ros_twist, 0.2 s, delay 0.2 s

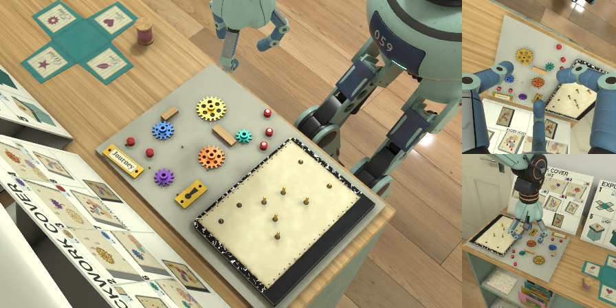R 425 -44 978, 0 0 -100, -3 100 0, 61, tips 0 -47 147, 29 17 136, -29 17 136. Camera 839 442 1713, -33 -39 -86, -80 60 3

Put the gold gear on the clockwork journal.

twist: {linear: {x: 0.056, y: -0.037, z: -0.141}, angular: {x: 0.00, y: 0.00, z: 0.00}}
gripper: {position: 0.034}
thumb: {thumb_x: 0.000, thumb_y: 0.039, thumb_z: -0.016}
index: {index_x: -0.005, index_y: -0.005, index_z: 0.000}
middle: {middle_x: 0.005, middle_y: -0.005, middle_z: 0.000}
